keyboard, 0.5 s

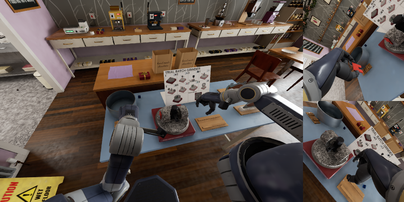R 290 450 358, 0 100 0, -54 0 84, 32, tips 15 15 124, 15 79 125, 6 43 75, -10 40 66, -21 39 60. L -92 407 259, -23 94 25, 0 26 -97, 16, tips 15 -26 124, 15 -68 125, 7 -45 63, -10 -42 56, -22 -41 51. Base. Camera 687, 0 73 68, 100 0 0

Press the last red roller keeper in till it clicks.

L> x16 B 6 -61 1.6
